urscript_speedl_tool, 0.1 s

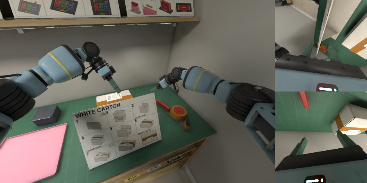R 138 436 596, -48 77 42, -66 0 -75, 100. L -101 309 402, 54 79 -29, -31 50 81, 50. Base. Camera 628, 0 62 78, 100 0 0

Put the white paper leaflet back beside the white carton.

halt
